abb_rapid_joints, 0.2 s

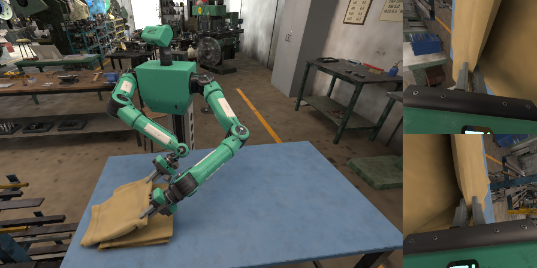R joints 91 -20 -122 69 58 -102 60, 627 101 886, 65 -58 -49, 19 -51 84, 9. L joints 62 36 -67 69 -73 40 -146, 800 164 886, 45 -71 -54, -18 52 -84, 7. Torso joints 619. Base. Camera 1210 499 1564, -82 -20 -54, -23 97 -1
T_ROB_R: MoveAbsJ [90.5,-19.5,-122.2,69.3,57.8,-102.1,59.9], vmax, fine, tool0;
T_ROB_R: g_MoveTo 9.4;
T_ROB_L: MoveAbsJ [62.1,36.0,-67.0,68.5,-73.5,40.1,-145.9], vmax, fine, tool0;
T_ROB_L: g_MoveTo 7.2;
Set_torso [618.9];
Set_base [0.0,0.0,0.0];

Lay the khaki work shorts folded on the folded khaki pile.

T_ROB_R: MoveAbsJ [90.5,-20.0,-122.2,68.9,57.9,-102.3,59.7], vmax, fine, tool0;
T_ROB_R: g_MoveTo 5.5;
T_ROB_L: MoveAbsJ [61.9,36.3,-66.7,68.7,-73.2,40.1,-146.2], vmax, fine, tool0;
T_ROB_L: g_MoveTo 5.5;
Set_base [-2.3,7.7,0.0];
